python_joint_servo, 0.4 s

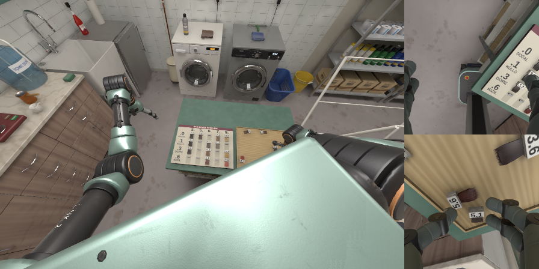R joints -42 64 92 50 -66 65, 164 -593 67, -27 -20 -94, 55 -83 2, 34, tips 0 -26 146, 12 25 147, -12 25 147. L joints 44 -17 60 -12 -105 99, 615 91 251, 0 0 -100, 0 -100 0, 126, tips 0 75 145, 12 -74 147, -12 -74 147. Torso joints 945. Base. Head -24 60. Camera 114 -30 830, 45 -20 -87, -41 -91 0
right.servo_j([-0.735, 1.108, 1.599, 0.871, -1.143, 1.141])
right.gripper.move(0.034)
right.move_thumb(0.000, -0.026, 0.146)
right.move_index(0.012, 0.025, 0.147)
right.move_middle(-0.012, 0.025, 0.147)
left.servo_j([0.768, -0.291, 1.047, -0.215, -1.831, 1.721])
left.gripper.move(0.126)
left.move_thumb(0.000, 0.075, 0.145)
left.move_index(0.012, -0.074, 0.147)
left.move_middle(-0.012, -0.074, 0.147)
torso.move(0.945)
base.move(0.000, 0.000, 0.000)
head.move(-0.419, 1.048)

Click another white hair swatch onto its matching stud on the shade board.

right.servo_j([-0.795, 1.127, 1.494, 0.906, -1.078, 1.297])
right.gripper.move(0.035)
right.move_thumb(0.000, -0.027, 0.146)
left.servo_j([0.768, -0.290, 1.045, -0.214, -1.830, 1.721])
